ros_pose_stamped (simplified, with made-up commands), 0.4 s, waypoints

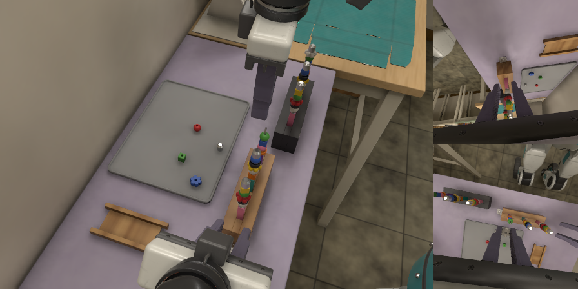R 386 -254 191, 1 -1 -100, 1 100 -1, 20. L 384 -72 111, -5 -70 -71, 100 -7 -1, 28. Base. Camera 355 151 605, 14 -59 -79, -96 -27 3
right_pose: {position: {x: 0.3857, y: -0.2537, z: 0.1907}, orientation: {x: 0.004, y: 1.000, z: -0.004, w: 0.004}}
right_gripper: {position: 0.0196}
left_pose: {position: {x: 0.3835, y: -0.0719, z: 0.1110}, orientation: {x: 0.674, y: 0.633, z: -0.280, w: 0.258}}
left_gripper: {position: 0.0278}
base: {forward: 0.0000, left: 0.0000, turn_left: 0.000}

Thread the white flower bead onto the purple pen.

right_pose: {position: {x: 0.3755, y: -0.2433, z: 0.1997}, orientation: {x: -0.033, y: 0.999, z: -0.001, w: -0.001}}
right_gripper: {position: 0.0004}
left_pose: {position: {x: 0.3839, y: -0.0721, z: 0.1111}, orientation: {x: 0.674, y: 0.633, z: -0.280, w: 0.258}}
base: {forward: -0.0001, left: 0.0000, turn_left: 0.000}
